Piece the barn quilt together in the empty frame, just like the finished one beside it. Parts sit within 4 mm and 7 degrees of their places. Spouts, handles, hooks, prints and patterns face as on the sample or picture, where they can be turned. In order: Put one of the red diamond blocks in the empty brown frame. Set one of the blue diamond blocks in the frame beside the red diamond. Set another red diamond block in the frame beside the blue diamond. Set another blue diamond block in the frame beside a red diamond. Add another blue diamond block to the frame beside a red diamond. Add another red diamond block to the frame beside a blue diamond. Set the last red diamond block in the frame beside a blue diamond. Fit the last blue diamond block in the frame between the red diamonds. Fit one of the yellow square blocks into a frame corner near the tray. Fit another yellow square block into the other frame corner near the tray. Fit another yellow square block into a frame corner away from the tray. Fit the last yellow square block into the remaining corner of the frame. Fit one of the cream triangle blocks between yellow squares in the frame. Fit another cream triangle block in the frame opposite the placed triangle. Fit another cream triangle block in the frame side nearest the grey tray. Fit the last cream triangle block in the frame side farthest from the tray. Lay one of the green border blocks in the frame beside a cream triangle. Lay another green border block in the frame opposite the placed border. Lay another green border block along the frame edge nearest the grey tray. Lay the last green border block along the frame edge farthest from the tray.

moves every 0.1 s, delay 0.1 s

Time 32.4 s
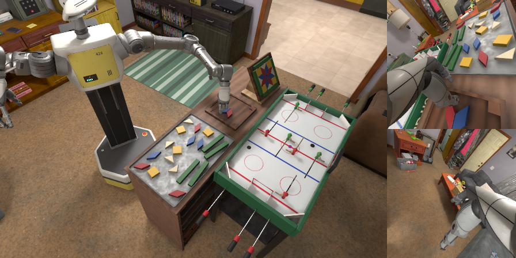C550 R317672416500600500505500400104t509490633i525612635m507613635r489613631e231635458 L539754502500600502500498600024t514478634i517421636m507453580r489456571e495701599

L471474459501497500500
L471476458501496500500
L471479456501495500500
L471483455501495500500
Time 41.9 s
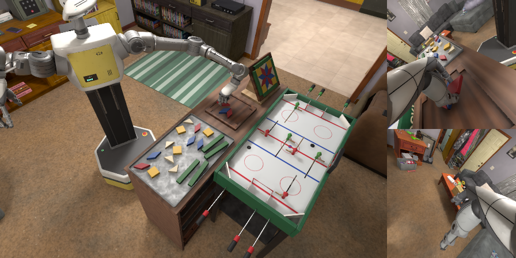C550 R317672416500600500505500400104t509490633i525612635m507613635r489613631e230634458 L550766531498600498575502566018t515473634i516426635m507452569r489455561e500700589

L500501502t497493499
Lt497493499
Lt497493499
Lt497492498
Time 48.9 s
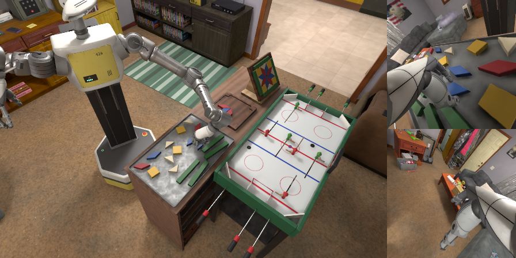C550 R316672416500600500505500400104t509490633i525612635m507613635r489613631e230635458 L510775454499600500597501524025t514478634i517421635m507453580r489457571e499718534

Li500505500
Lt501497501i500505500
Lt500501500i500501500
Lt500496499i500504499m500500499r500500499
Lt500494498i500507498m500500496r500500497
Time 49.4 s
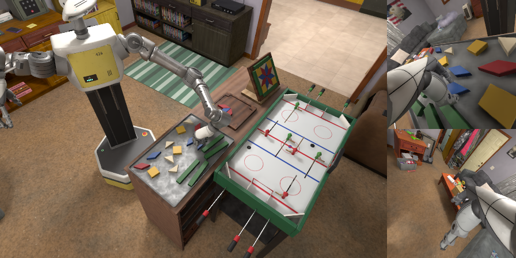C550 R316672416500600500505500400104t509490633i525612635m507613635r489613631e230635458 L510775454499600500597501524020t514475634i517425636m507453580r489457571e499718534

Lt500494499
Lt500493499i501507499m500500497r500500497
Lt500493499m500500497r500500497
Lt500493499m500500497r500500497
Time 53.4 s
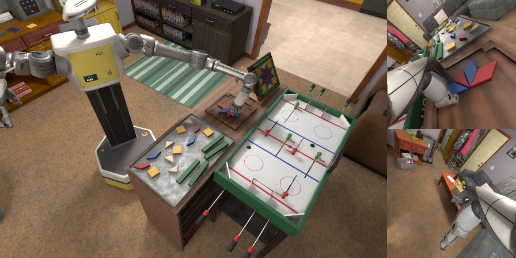C550 R317672416500600500505500400104t509490633i525612635m507613635r489613631e230634458 L568773515499600498556502583018t515474634i517427636m507452570r489454562e506704561

Lt500493499
Lt500493499
Lt500493499
Lt500495499i501505499
Lt500498500i500502500
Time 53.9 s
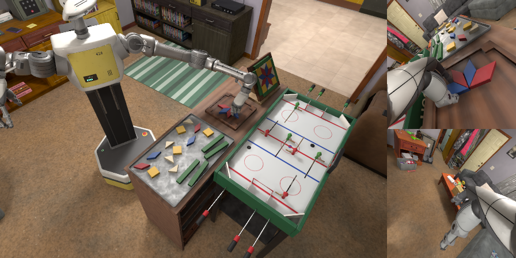C550 R317672416500600500505500400104t509490633i525612635m507613635r489613631e230634458 L567773515499600498556502583018t515474634i517426636m507452570r489454562e506704561

Lt500501500i500499500
hold
Lt500501500i500499500
Lt500501500i500499500
Lt500503500i500497500
hold
Li500497500m500501504r500501504
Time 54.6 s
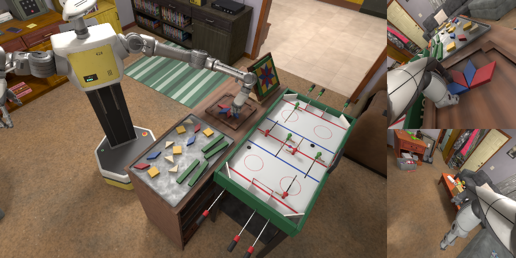C550 R317672416500600500505500400104t509490633i525612635m507613635r489613631e230634458 L567773515499600498556502583024t514477634i517423636m507452570r489454562e506704561

Lt500499500m500501506r500501506
L498497500t500499500m500500506r500501506
L496491497500499500500m500500506r500501505e501496509
L493483494501498500500r500501503
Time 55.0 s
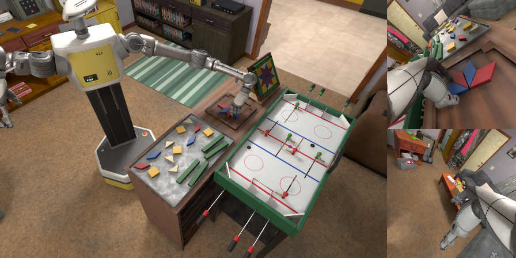C550 R317672416500600500505500400104t509490633i525612635m507613635r489613631e230635458 L567772514499600498556502583024t514477634i517421636m507452577r489456569e506704563

L485475487501497499500
L477470480500495499500
L471468474500494500500
L466467470500493500500
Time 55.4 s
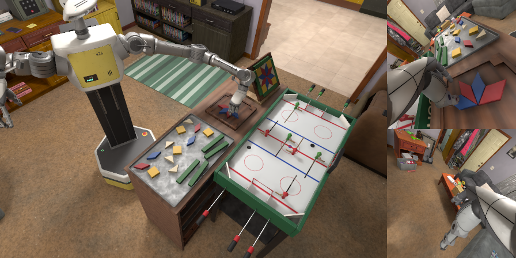C550 R317672416500600500505500400104t509490633i525612635m507613635r489613631e230635458 L559761507500600500551500586024t514477634i517421636m507453579r489456571e505701575

L464469468500493500500r500500501
L463471467500493500500m500500501
L462472467501493500500
L461474468501493500500
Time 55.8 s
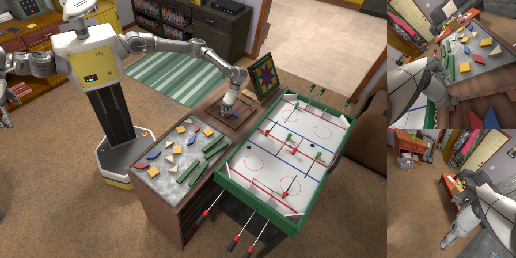C550 R317672416500600500505500400104t509490633i525612635m507613635r489613631e231635458 L544749493501600502542498591024t514477634i517421636m507453580r489456572e504696582

L459476468500493500500
L458478469500493500500e503491497
L456481469501493500500
L455483469501493499500
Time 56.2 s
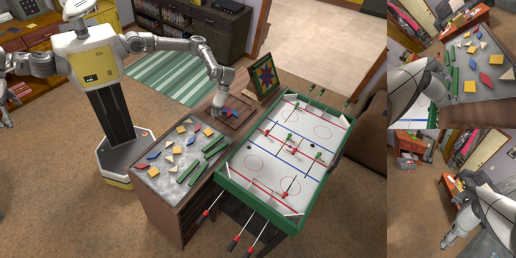C550 R317672416500600500505500400104t509490633i525612635m507613635r489613631e230635458 L527740479501600504532495595024t514477634i517421636m507453580r489456572e505693581

L455486470501493499500
L454488472501493500500
L452491473501493500500
L451494473502493500500
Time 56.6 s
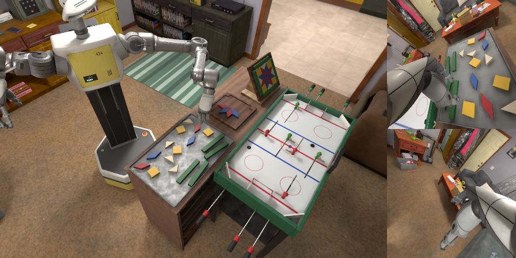C550 R317672416500600500505500400104t509490633i525612635m507613635r489613631e230635458 L508735467502600507522492597024t514477634i517421636m507453580r489456572e507694574

L451497474502493500500
L450500475502492500500
L450503475502492500500
L450506475503491500500
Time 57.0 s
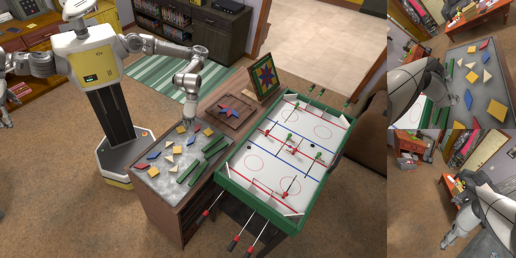C550 R317672416500600500505500400104t509490633i525612635m507613635r489613631e230635458 L487735455502599511511489599024t514477634i517421636m507453580r489456572e507702559

L451510477503490500500
L451513478502490500500
L452517478502490500500
L454521479500490500500
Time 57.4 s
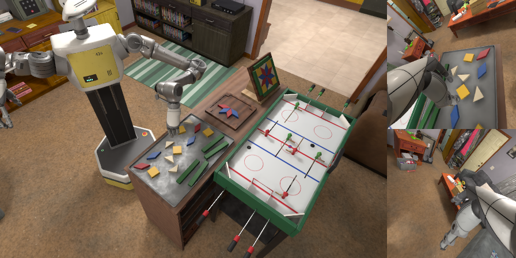C550 R316672415500600500505500400104t509490633i525612635m507613635r489613631e230635458 L467741445500599516496484599024t514477634i517421636m507453580r489456572e502713539

L457526481497492500500
L460531483494495500500
L466535487491500500500
L472537489490504499500
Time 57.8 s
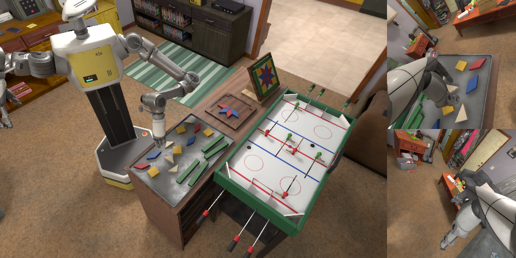C550 R316672415500600500505500400104t509490633i525612635m507613635r489613631e230635458 L450754437499600509488491599024t514477634i517421636m507453580r489456572e492727531

L480534493491507499500
L487529496493507500500
L494522499496505500500
L498516500498503500500
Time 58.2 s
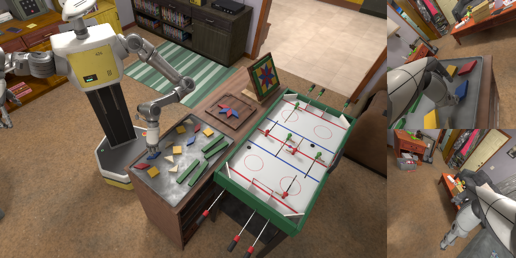C550 R316672415500600500505500400104t509490633i525612635m507613635r489613631e230635458 L443766434500600499497501600024t514477634i517421636m507453580r489456572e486735534

L500508501
hold
hold
hold
hold
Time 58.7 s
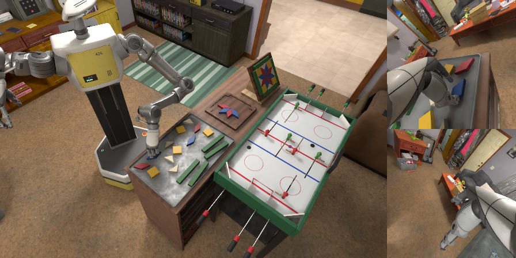C550 R316672415500600500505500400104t509490633i525612635m507613635r489613631e230635458 L443768434500600499498501600024t514477634i517421636m507453580r489456572e486736535

hold
L501499502
hold
L501500501
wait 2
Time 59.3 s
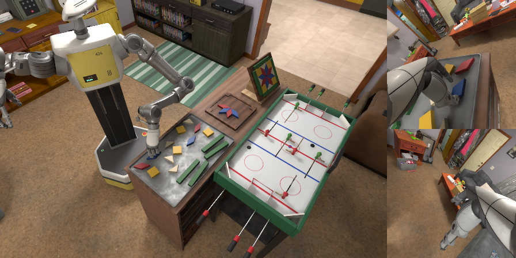C550 R316672415500600500505500400104t509490633i525612635m507613635r489613631e230635458 L443769434500600499498501600024t514477634i517421636m507453580r489456572e486736536

L500503501t500502500i500499499
L500508501
L501511502
L501512502
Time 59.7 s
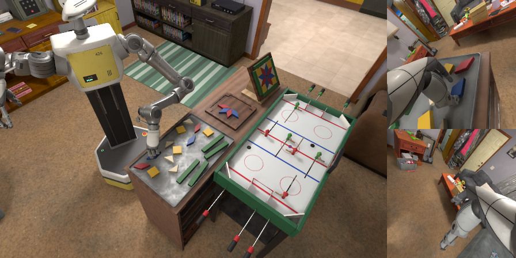C550 R316672415500600500505500400104t509490633i525612635m507613635r489613631e230635458 L443771434500600499498501600026t514478634i517420635m507453580r489456572e485737536

L500510501
L500507501
L500503501
L500501501
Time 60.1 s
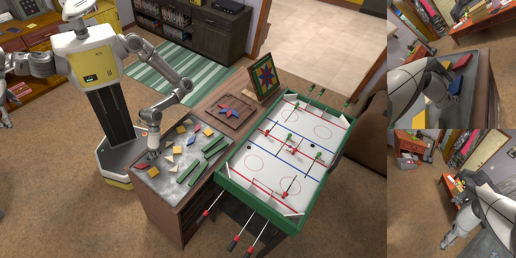C550 R316672415500600500505500400104t509490633i525612635m507613635r489613631e230635458 L444775434500600499498501600026t514479634i517420635m507453580r489456572e484738537

hold
hold
Lt500498500
Lt501495500i500503500
hold
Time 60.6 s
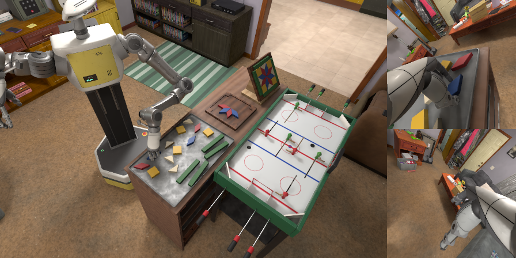C550 R316672415500600500505500400104t509490633i525612635m507613635r489613631e230635458 L444775434500600499498501600024t514477634i517420635m507453580r489456572e484738537

Lt501496500i500503500
Lt501497500i500503500
Lt501497500
Lt500501500i500499500
Lt500496499i500503500m500500499r500500499
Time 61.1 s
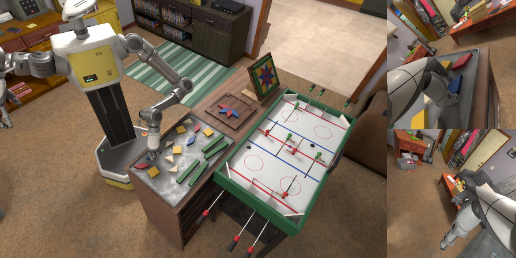C550 R316672415500600500505500400104t509490633i525612635m507613635r489613631e230635458 L444775434500600499498501600019t515473634i517423635m507453580r489456572e484738537

Lt500494499i500506499m500500496r500500497
Lt500494499
Lt500494499i500506499m500500497r500500497
Lt500494499i501506499m500500497r500500497
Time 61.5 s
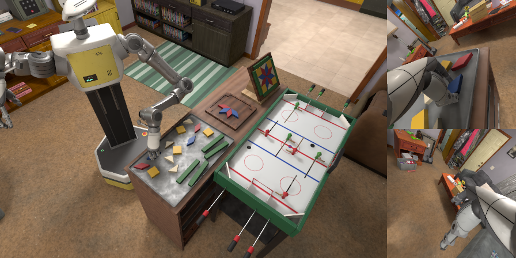C550 R316672415500600500505500400104t509490633i525612635m507613635r489613631e230635458 L444775434500600499498501600017t515472634i516424635m507453576r489456568e484739537

Lt500493499m500500497r500500497
L500497501t500493499m500500497r500500497
L501490502500498500500t500494499m500500497r500499497
L504481504500497500500
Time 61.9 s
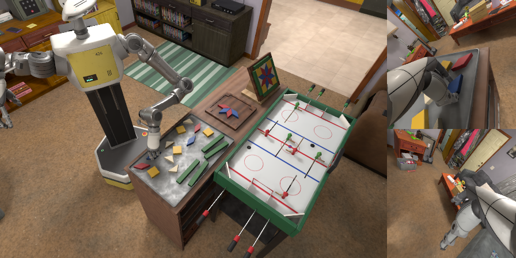C550 R316672415500600500505500400104t509490633i525612635m507613635r489613631e230635458 L444774434500600499497501600017t515472634i517424635m507453572r489456564e484738537

L509472508501493500500t500494498m500499497r500499498
L514465513502488500500t500494498r500499498
L520463518502484500500t500494499
L524466521503482501500
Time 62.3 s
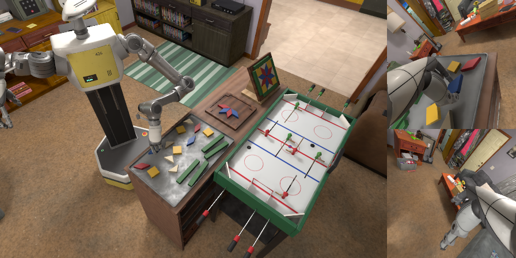C550 R316672415500600500505500400104t509490633i525612635m507613635r489613631e230635458 L449760439500600500482500598018t515472634i517424635m507452570r489455562e487735537

L528471524504481501500
L533476527504481501500t500493499
L537484531504482501500t500494499
L541491535504483501500t500494498e513487529
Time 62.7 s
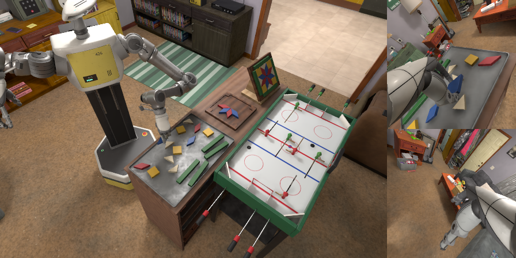C550 R316672415500600500505500400104t509490633i525612635m507613635r489613631e230635458 L462751450497600505456495590018t515472634i517424635m507452570r489455562e491731544

L543499537504484501500t500494498
L544504537504486502500t500494499
L543508536504488502500t500494499
L541511536503489501500t500494499
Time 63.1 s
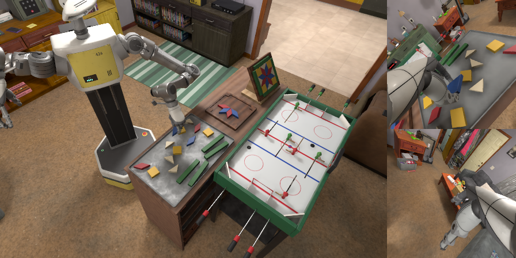C550 R316672416500600500505500400104t509490633i525612635m507613635r489613631e230635458 L480752465492599509439488579018t515472634i517424635m507452570r489455562e495726561

L540511536502489501500t500494499
L541510537502489501500t500494499
L541508538502489501500t500494499
L540506539501489500500t500494499
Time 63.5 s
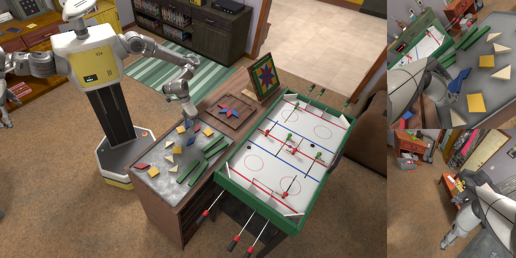C550 R316672416500600500505500400104t509490633i525612635m507613635r489613631e230635458 L497756480488599510428485568018t515472634i517424635m507452570r489455562e494721580

L539504539500489499500t500494499
L539502539500488498500t500494499
L539500539499488497500t500494499e492484534
L539499539498488496500t500494498
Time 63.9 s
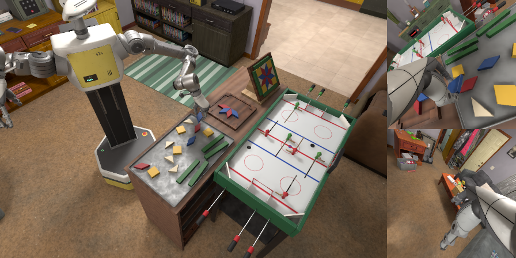C550 R317672416500600500505500400104t509490633i525612635m507613635r489613631e230635458 L513758497488599507417486555018t515472634i517424635m507452570r489455562e491715596

L539500539498487495500t500494498
L539501538498487495500t500494499
L539503538499487495500t500494499
L540505538499487495500t500494499
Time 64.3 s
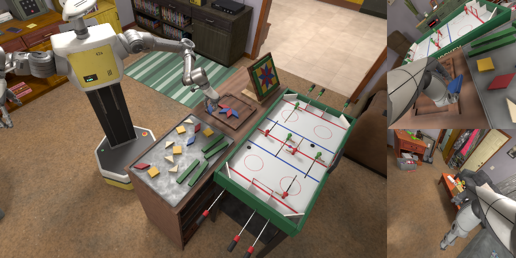C550 R317672416500600500505500400104t509490633i525612635m507613635r489613631e231635458 L530758513493600502408493539018t515472634i517424635m507452570r489455562e485712607

L539508537499487496500t500494499
L539508536499487496500t500494499
L537509535500487496500t500494499e493503507
L534510532500488497500t500494499e495503504
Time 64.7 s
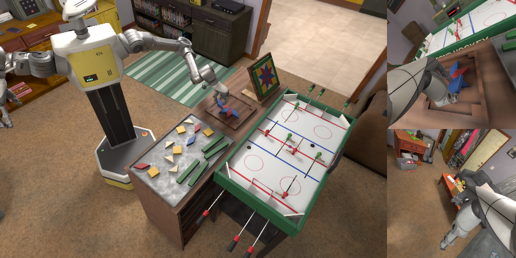C550 R317672416500600500505500400104t509490633i525612635m507613635r489613631e231635458 L547762528498600500402498521018t515472634i517424635m507452570r489455562e480713612

L528510527500489497500t500494499e496505501
L522510521500492497500t500494499
L514509514500495498500t500494499
L507508508500497499500t500494499
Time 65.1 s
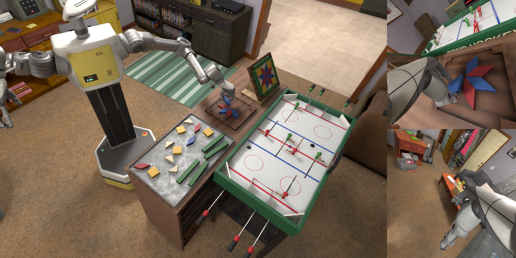C550 R317672416500600500505500400104t509490633i525612635m507613635r489613631e231635458 L557766537501600500400501509018t515472634i517424635m507452570r489455562e479715612

L502505503t500494499
L500501501t500494498
Lt500494498
Lt499494499
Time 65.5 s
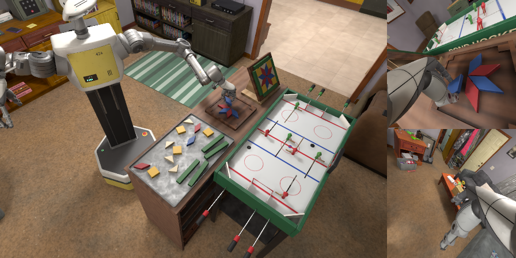C550 R317672416500600500505500400104t509490633i525612635m507613635r489613631e231635458 L558767538501600500400501508018t515472634i517424635m507452570r489455562e478716612

Lt499494499
Lt499494499
L498499500t499493499
Lt499493499
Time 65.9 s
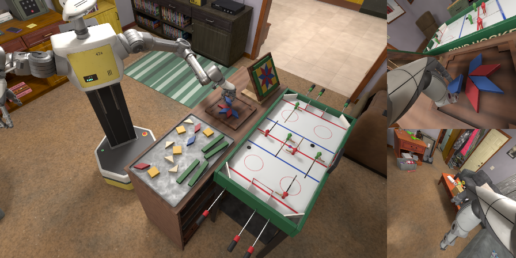C550 R317672416500600500505500400104t509490633i525612635m507613635r489613631e231635458 L558767538501600500400501508018t515472634i517424635m507452570r489455562e478716612

Lt499494499
Lt499494498
Lt499494498
Lt499494498
L499500500500499500500t499494499
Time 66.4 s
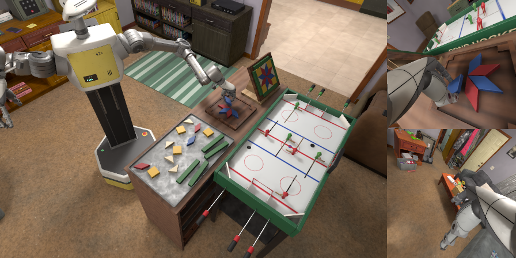C550 R317672416500600500505500400104t509490633i525612635m507613635r489613631e231635458 L558767538501600500400501508018t515472634i517424635m507452570r489455562e478716612

L499504500t499494499
L499507500500499500500t499494499
L499509500t499494499
L499509500t499494499
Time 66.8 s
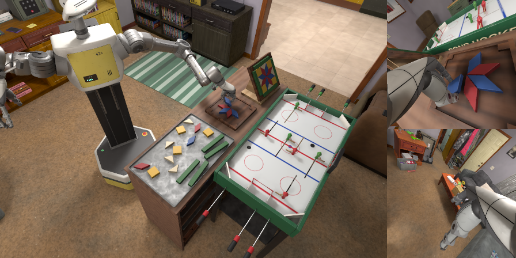C550 R317672416500600500505500400104t509490633i525612635m507613635r489613631e231635458 L558770538501600500400501507018t515472634i517424635m507452570r489455562e478718611

L499507499t499494499
L498504497t499493499
L498502496t499493499
Lt499494499
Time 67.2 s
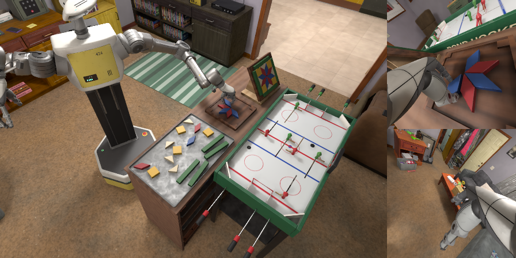C550 R317672416500600500505500400104t509490633i525612635m507613635r489613631e231635458 L557773537501600500400501507018t515472634i517424635m507452570r489455562e478720610

L499499499t499494498
Lt499494498
Lt499494498
Lt499494499
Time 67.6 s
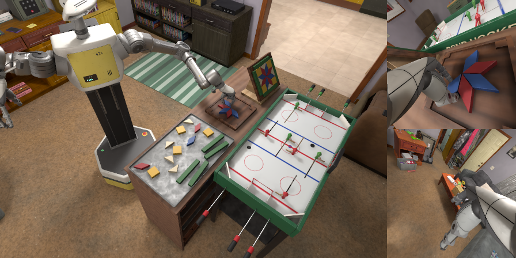C550 R317672416500600500505500400104t509490633i525612635m507613635r489613631e231635458 L557773536501600500400501506018t515472634i517424635m507452570r489455562e478720610

Lt499497500i500503500
Lt500500501i500500501
Lt500501500i500499500
hold
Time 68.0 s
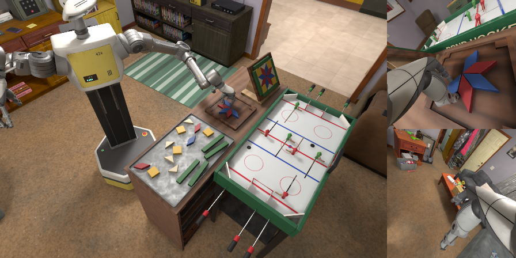C550 R317672416500600500505500400104t509490633i525612635m507613635r489613631e231635458 L557773536501600500400501506019t515473635i517423636m507452570r489455562e478720610

Lt500501499i500499499
Li500499500
Lt500501500i500499500
Lt500503500m500501503r500501503
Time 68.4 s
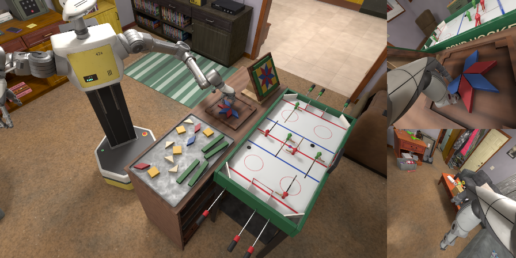C550 R317672416500600500505500400104t509490633i525612635m507613635r489613631e231635458 L557773536501600500400501506021t515474634i517422635m507452570r489455562e478720610

L498495500m500501506r500501506
L496486499500502500500m500500507r500501506
L490476495500505500500m500500506r500501505
L482467490500509501500t500501500m499500504r500501504e506478510
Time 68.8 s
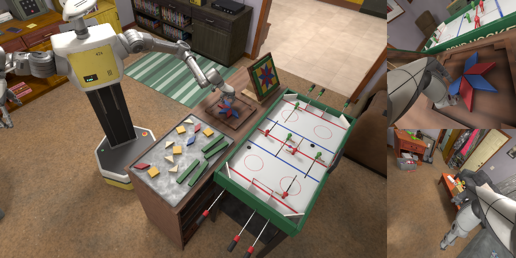C550 R317672416500600500505500400104t509490633i525612635m507613635r489613631e231635458 L556768535501600500400501510023t514477634i517421635m507452577r489456568e478717611

L474463485500512502500
L469461481501514503500m500500502
L466462476501515504500
L464465473501515504500
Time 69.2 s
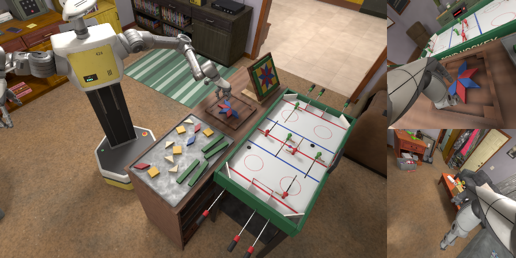C550 R317672416500600500505500400104t509490633i525612635m507613635r489613631e231635458 L544753527498600501404498528024t514477634i517421635m507453580r489457571e481707614

L463468469501515504500e515478494
L462472466501513504500e519479487
L462477464502511504500
L463482461502510504500
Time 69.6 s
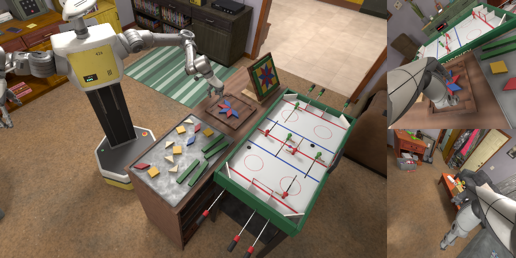C550 R317672416500600500505500400104t509490633i525612635m507613635r489613631e231635458 L528741513494600504411492546024t514477634i517421635m507453580r489457571e489699610

L464486458501509504500
L464491456501507505500
L465495455502506504500
L466497454502506504500
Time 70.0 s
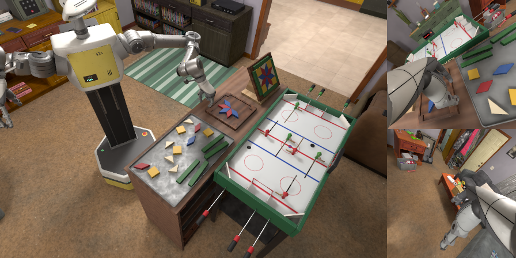C550 R317672416500600500505500400104t509490633i525612635m507613635r489613631e231635458 L514738495489599508417487555024t514477634i517421635m507453580r489457571e499697594

L467500453501506503500
L468502452501506503500
L469505452500506503500
L470507453500506502500
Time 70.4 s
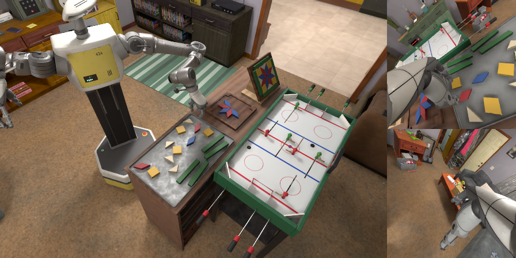C550 R317672416500600500505500400104t509490633i525612635m507613635r489613631e231635458 L500739475486598512423482561024t514477634i517421635m507453580r489457571e504704571

L470509454500506501500
L471511454500506500500
L471513454499506500500
L471515455498505499500
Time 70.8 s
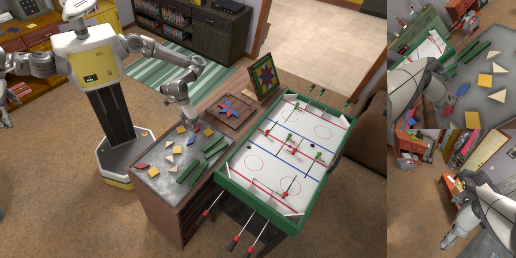C550 R316672415500600500505500400104t509490633i525612635m507613635r489613631e230635458 L488744455487598514429481567024t514477634i517421635m507453580r489457571e503713548

L469517457497505498500
L468517458496505498500
L466518461496505497500
L463518464495504497500
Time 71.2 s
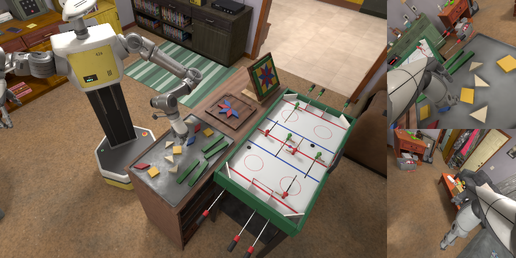C550 R316672415500600500505500400104t509490633i525612635m507613635r489613631e230635458 L475751436491599511433486573024t514477634i517421635m507453580r489457571e496721529

L459518468495503497500
L455517472495502497500e475516468
L452516477495501497500e474515470
L450514482495501497500
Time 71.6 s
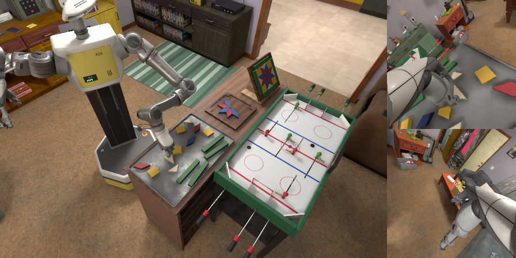C550 R316672415500600500505500400104t509490633i525612635m507613635r489613631e230635458 L457759423496600505435493576024t514477634i517421635m507453580r489457571e485728515

L449514486496500497500
L450513489497499498500
L456511492497499498500
L464511496497499498500e477509485
